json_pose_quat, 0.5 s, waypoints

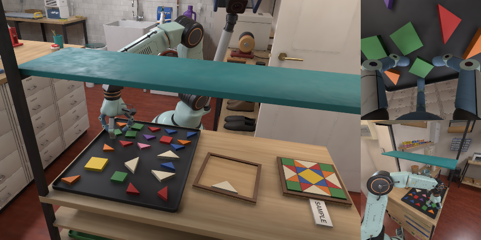R -1 -481 12, 1 0 -100, -27 -96 0, 53, tips 0 -34 136, 30 17 136, -30 18 136. Base. Camera 776 -973 547, -59 66 -47, 73 69 4
{"arm": {"position": [-0.001, -0.481, 0.012], "rotation": [0.002, -0.991, 0.136, -0.003], "gripper": 0.053, "thumb": [0.000, -0.034, 0.136], "index": [0.030, 0.017, 0.136], "middle": [-0.030, 0.018, 0.136]}, "base": [0.000, 0.000, 0.000]}

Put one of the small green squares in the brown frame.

{"arm": {"position": [-0.001, -0.481, 0.011], "gripper": 0.042, "thumb": [0.000, -0.029, 0.133], "index": [0.025, 0.014, 0.132], "middle": [-0.025, 0.014, 0.132]}}
